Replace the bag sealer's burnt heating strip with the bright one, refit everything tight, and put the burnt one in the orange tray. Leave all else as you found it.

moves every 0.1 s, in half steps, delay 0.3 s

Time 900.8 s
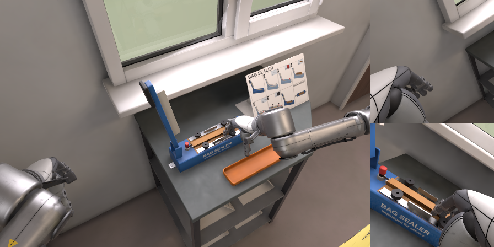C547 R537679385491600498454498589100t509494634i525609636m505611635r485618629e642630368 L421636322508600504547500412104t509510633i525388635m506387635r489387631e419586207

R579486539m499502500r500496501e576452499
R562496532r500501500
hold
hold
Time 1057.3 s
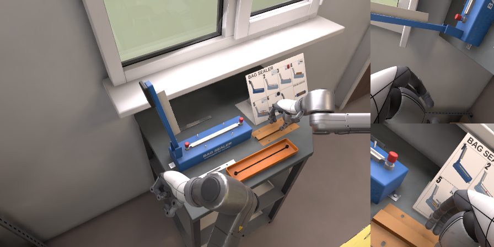C547 R586690417499600503453497588030t515527634i525574635m507573635r489544571e674623351 L477661323446582479546507411009t517467622i519431623m506453580r489456571e490667243

R500508498
hold
Rt500500501
Rt500500501
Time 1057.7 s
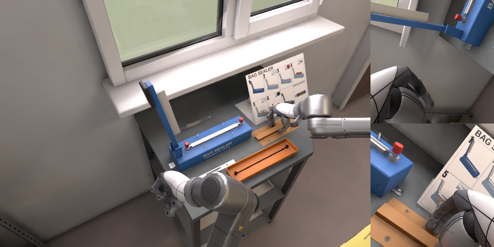C547 R586694418498600503452497588030t515527634i525574635m507573635r489544571e674625350 L477661323446582479546507411009t517467622i519431623m506453580r489456571e490667243

hold
Rt500501500i500498500m500498500
Rt501505500i500495500m500495500
hold
Rt501506500i500495500m500495500
Rt501506500i500495500m500495500
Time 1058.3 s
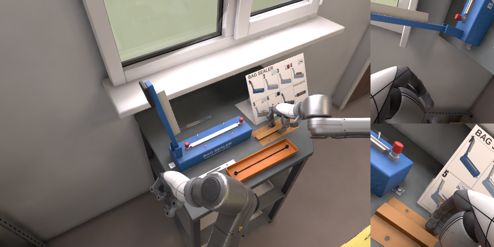C547 R586694418499600503452497588028t515528634i525573635m507572635r489544571e674624350 L477661323446582479546507411009t517467622i519431623m506453580r489456571e490667244

Rt501505500i500495500m500500499
Rt501506500i500500499
Rt500503499i500498499m500498499
Rt501513496i499492498m500492498r500500498
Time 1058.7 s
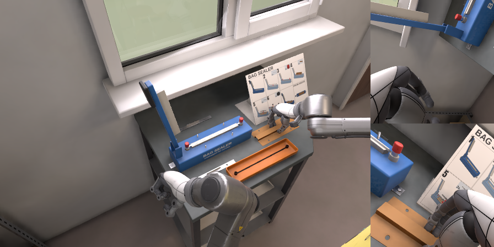C547 R586694418499600503452497588019t515532635i525568636m507568636r489544571e674624351 L477661323446582479546507411009t517467622i519431623m506453580r489456571e490667244

Rt502523492i498486496m499487496r500500497
Rt503529489i497484495m499485494r500500497
Rt503529489r500500497
R500500496t503528489r500500497
R500492498t503528489r500500497
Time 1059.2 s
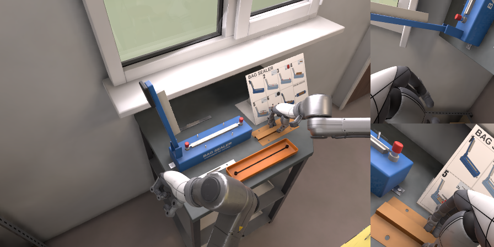C547 R586694418499600503452497588016t516534634i526566636m506566635r489544569e674624350 L477661323446582478546507411009t517467622i519431623m506453580r489456571e490667244

R500484498t503528489r500501497
R500468498t503528489r500501497
R500454496t502528489r500501497
R500434498t502528489r500501497
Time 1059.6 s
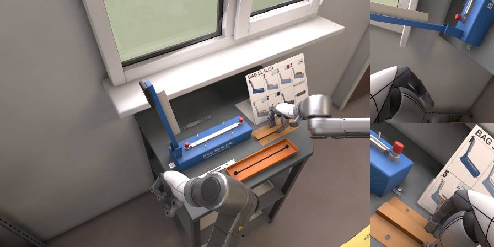C547 R586694418499600503452497588015t516535634i525566636m506566635r489544565e674624351 L477661323446582478546507411009t517467622i519431623m506453580r489456571e490667244

R498418498t502528489
R490414495t502528489r500501499e510448527
R481422493t502528489r500501499
R467440490t502528489
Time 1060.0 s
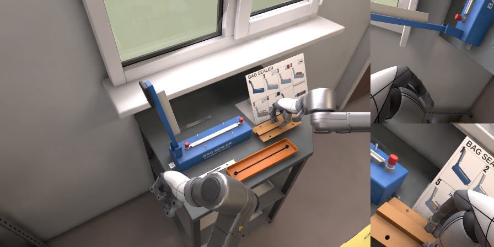C547 R586683418498600503452497588015t516535634i525566636m506566635r489545561e677617353 L477661323446582478546507411009t517467622i519431623m506453580r489456571e490667243

R451460485t502528489
R430478479t502528489
R414490476t502528489
R402494473t502528489
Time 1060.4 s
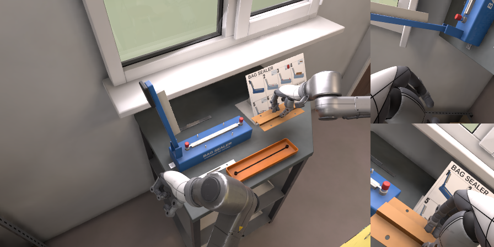C547 R580668416498600503452497588015t516535634i525566636m506566635r489546560e675612358 L477661323446581478546507411009t517467622i519431623m506453580r489456571e490667243

R398494471t501528489e412548534
R398494469t501528489e408542533
R398496469t501528489e404538529
R398496469t501528489
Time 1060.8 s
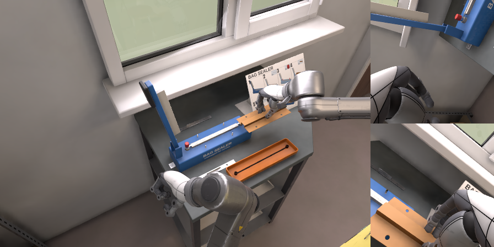C547 R563667412499600503452497588015t516535634i525566636m506566635r489546560e659622365 L477661323446581478546507411009t517467622i519431623m506453580r489456571e490667244

R398496471t501528489
R402498471500502500500t501528489
R410502474t501528489
R426512477t501528489
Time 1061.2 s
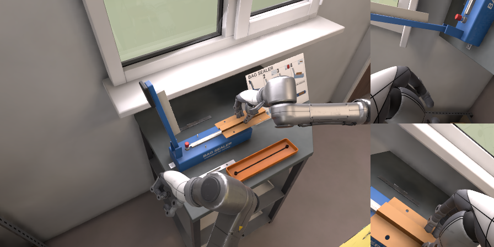C547 R542667406499600503452497588015t516535634i525566636m506566635r489546560e639630370 L477661323446581479546507411009t517467622i519431623m506453580r489456571e490667244

R447520484t501528489e448512500
R467524488t501527489m500486493
R481522493t500527489
R494518496t500527489
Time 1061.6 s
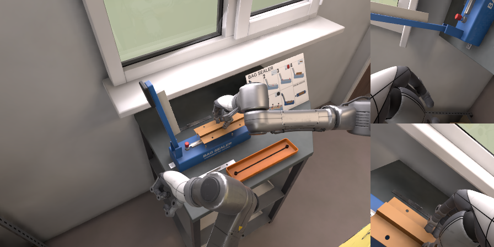C547 R524669401499600503453497588015t516535634i525566636m506566635r489546560e623634370 L477661323446582479546507411009t517467622i519431623m506453580r489456571e490667244

R498512498t500528490i499486495
R500506498t500528489
Rt500528489
Rt500528489m498486494
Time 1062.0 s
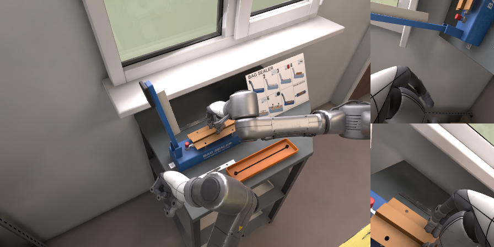C547 R520673400499600503453497588015t516534634i525566636m508566635r489546560e621636369 L477661323446582479546507411009t517467622i519431623m506453580r489456571e490667244

Rt501528489
Rt501528489
Rt501528489
R502498498t501528489
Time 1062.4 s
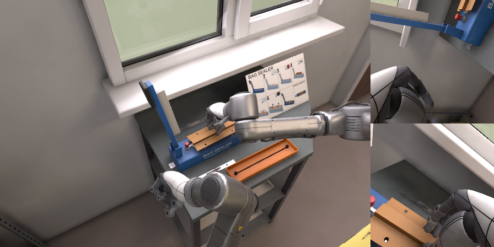C547 R520674400499600503453497588015t516534634i526565636m507566635r489546560e621636369 L477661323446582479546507411009t517467622i519431623m506453580r489456571e490667244

Rt501528489
Rt501528489
Rt501528489
Rt501528489
Rt501528489
R502500498t501528489m499486493
R502502498500502502500t501528489
R502506498500502504500t501528489
R502510498t501528489
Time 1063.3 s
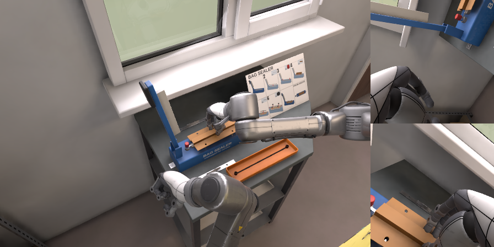C547 R521674400499600503453497588015t516534634i526565636m507566635r489546560e621636369 L477661323446582479546507411009t517467622i519431623m506453580r489456571e490667244

R502510498t501528489
R500510498t501528489
R500510498t501528489
R500508498t501528489
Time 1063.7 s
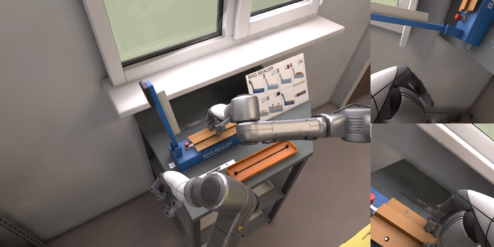C547 R521676400497600503454496589015t516534634i526565636m507566635r489546560e622638367 L477661323446582479546507411009t517467622i519431623m506453580r489456571e490667244

R500504498t501528489
Rt501528489
Rt501528489
Rt501528489
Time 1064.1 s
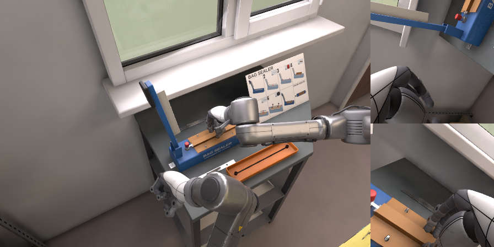C547 R521678400497600503454496589015t516534634i526565636m507566635r489546560e622638367 L477661323446582479546507411009t517467622i519431623m506453580r489456571e490667244

Rt501528489
R502500498t500515496i499493498m499493497
R502504498t500501500i500499500m500499500
R500504498t500499500i500501500m500501500
hold
R500496498t500500499i500501500m500501500
R500490498i500501500m500501500
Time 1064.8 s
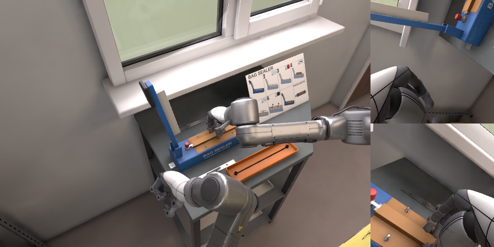C547 R521679400497600503454496589018t515532635i526566636m507567635r489546560e622639366 L477661323446582479546507411009t517467622i519431623m506453580r489456571e490667244

R500482498t499496500i500505500m500505500r500500501
R500476498t499494500i499507500m500506500r500498505
R502474494t499496500i499505500r500497507
R499472484t500499500m500502500r500498507
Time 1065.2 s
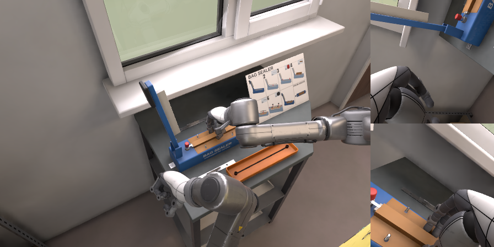C547 R521678400497600503454496589022t515531634i526569636m507569635r489546560e622638367 L477661323446582479546507411009t517467622i519431623m506453580r489456571e490667244

R496474466r500499506e492498503
R494486448e490508495
R493500428502500500500e487520483
R490514412r500500501e484532471
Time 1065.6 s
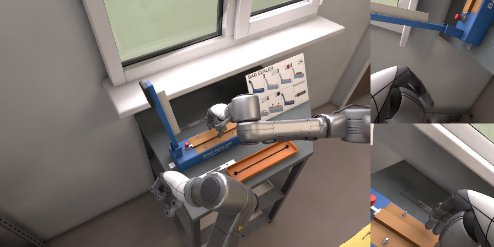C547 R521672397497600503454496589030t515527634i525574636m507574635r489543569e622638367 L477661323446582478546507411009t517467622i519431623m506453580r489456571e490667244

R488524409502500500500e481536463
R490536414504500500500e483536461
R493542430
R495544452
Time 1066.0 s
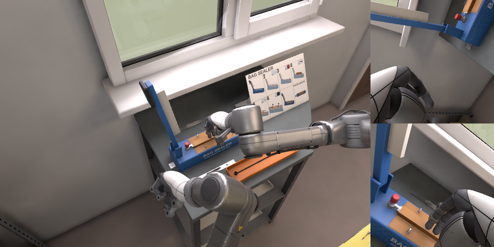C547 R519674383497600504454495589030t515527634i525574636m507574635r489543571e619643362 L477661323446582478546507411009t517467622i519431623m506453580r489456571e490667244

R498540472500498500500
R499534486
R500524494
R502516496
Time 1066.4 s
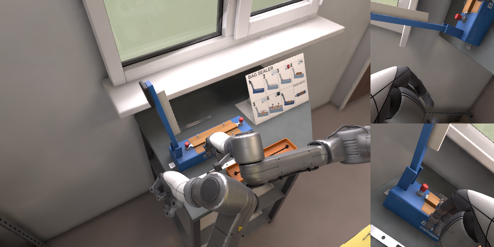C547 R517684370497600506453493588030t515527634i525574636m507574635r489543571e618649355 L477661322446582479546507411009t517467622i519431623m506453580r489456571e490667244

R502510498
hold
hold
R500498498
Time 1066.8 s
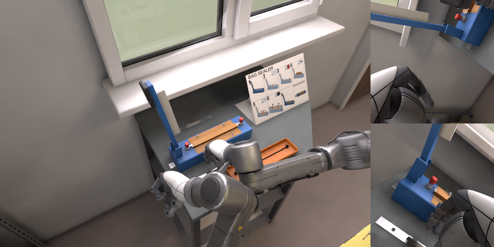C547 R517688369497600506453493588030t515527634i525574636m507574635r489543571e619650354 L477661323446582479546507411009t517467622i519431623m506453580r489456571e490667244

R500498498502500500500
hold
hold
R500502500t501504500i500495500m500497500
R500504500t501505500i500493500m500495500
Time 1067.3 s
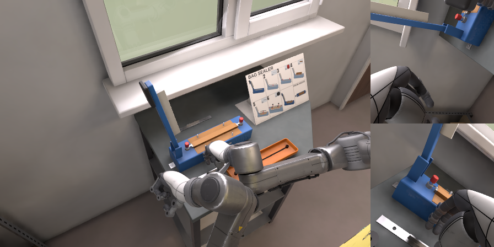C547 R517688369497600506453493588030t515527634i525574636m507574635r489543571e619650353 L477661323446582479546507411009t517467622i519431623m506453580r489456571e490667244

R502506500t501505500i500493499
R502506498500502500500t501504500m500495500
R502506498t501504500i500498500m500496500
R500508498t500506498i500496499m500497499
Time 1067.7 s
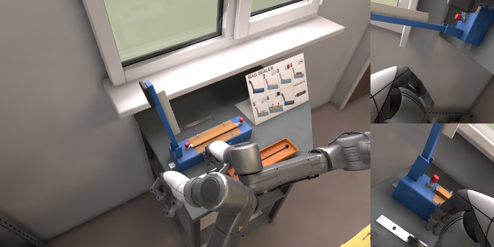C547 R517689369497600506453493588022t515531634i526568636m507570635r489543571e619651353 L477661323446582479546507411009t517467622i519431623m506453580r489456571e490667244

R500512500t500501500i500499500m500499500
R500516498t500502500i500499500m500499500e502498502
R500516498t500509498i499496499m500495499r500501498
R502512500t500499500i500501500m500500501r500500501
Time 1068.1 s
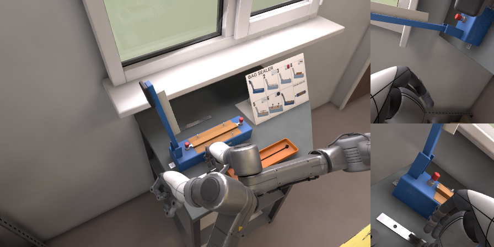C547 R517691369497600506454493588011t516537633i526563635m507565635r489543571e619651352 L477661322446582479546507411009t517467622i519431623m506453580r489456571e490667244

Rm500501501r500500501
R500500498
Rm500501500
hold
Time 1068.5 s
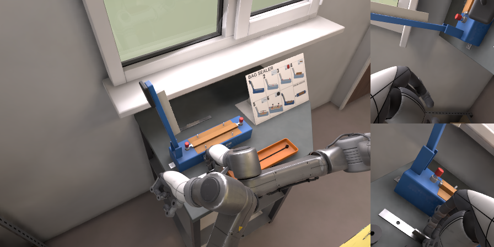C547 R518694369497600506454493588008t517539633i525563635m507564635r489543571e619651352 L477661323446582479546507411009t517467622i519431623m506453580r489456571e490667244

Rt500501501m500497500
Rt501504501i500496501m500494500
Ri500496500
Rt501506500i500495500m500494500
Rt501506500i500494500m500495500
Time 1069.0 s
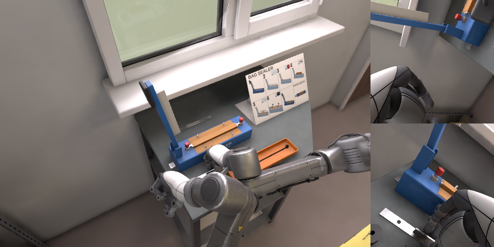C547 R517694369497600506454493588012t516536634i526565635m507564636r489543572e619651352 L477661322446582479546507411009t517467622i519431623m506453580r489456571e490667244

Rt501506500i500495500
Rt501505498i499498499m500496498
Rt502516494i498494497m499492495r500500497
Rt503525488i497489494m498487492
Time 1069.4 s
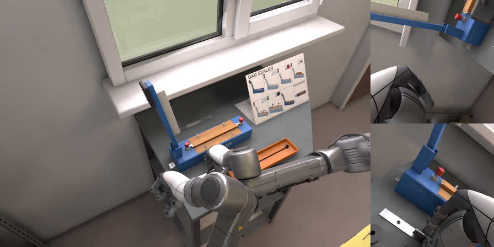C547 R517694369497600506454493588001t517541635i526559636m507558636r489543572e619651352 L477661322446582479546507411009t517467622i519431623m506453580r489456571e490667244

Rt503528487i497488494m498486492r500500497
Rt503527487i497487494r500500497
Rt503527488r500500497
R502494498t502527488r500500497
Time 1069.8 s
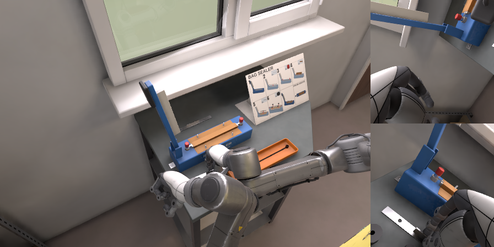C547 R517694369497600506454493588000t517544634i525558635m505556635r489543569e619651352 L477661323446582479546507411009t517467622i519431623m506453580r489456571e490667244

R502488498t502527488r500501497
R500482500t502527488r500501497
R503472508t501527487r500501497
R505462518t501527487r500501497
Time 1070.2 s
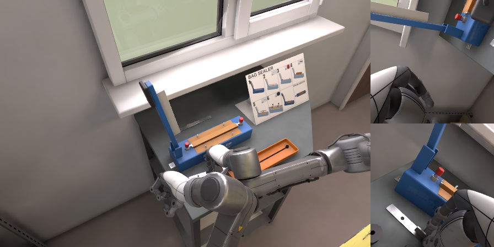C547 R518694369497600506454493588000t517544634i524558635m503555635r489544565e619651352 L477661323446582479546507411009t517467622i519431623m506453580r489456571e490667244

R513450537t501527487i498486494
R516442555500498500500t500527488r500501499e515466543
R519438565t500526488r500501499e517458547
R519440567t500527488e517458545
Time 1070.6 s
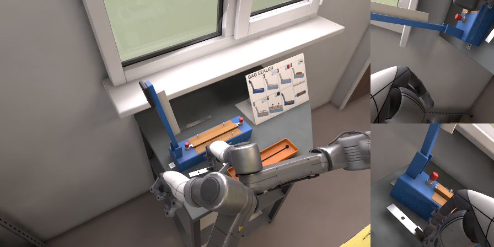C547 R519686373497600506454493588000t517544634i524559635m503555634r489545561e620649355 L477661322446582479546507411009t517467622i519431623m506453580r489456571e490667244

R518450557t499527488m503487493
R515462547t499527487
R513478537t499527487
R508494528t498527487
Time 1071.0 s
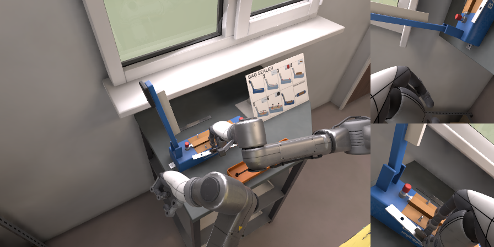C547 R522675387497600506453493588000t517544634i524558635m502554634r489546560e624641364 L477661323446582478546507411009t517467622i519431623m506453580r489456571e490667244

R505504514t498527487
R502508504t498527487
Rt497527487
Rt497527488
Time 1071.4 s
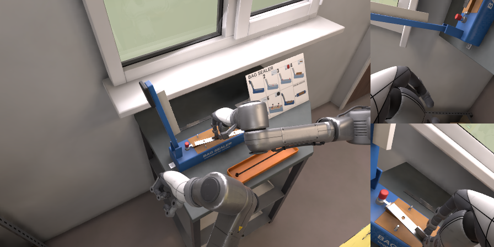C547 R524673393497600506453493588000t517543634i524558635m502554634r489546560e626638366 L477661323446582479546507411009t517467622i519431623m506453580r489456571e490667244

R500498498t497527488
Rt496527488
R500498498500498500500t496527488
R500496498498488500500t496527488m503488493
R500496500496478500500t495527487
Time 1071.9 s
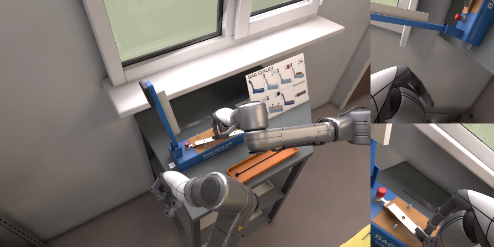C547 R524674393497600506453493588000t517543634i524558635m502554634r489546560e626638366 L477661323446582479546507411009t517467622i519431623m506453580r489456571e490667244

R500496500494472500500t495527487m501490494
R500498500494472500500t495528488m497495498
R500500498496482502500t495528487m498494497
R500504498t495527487m499490495
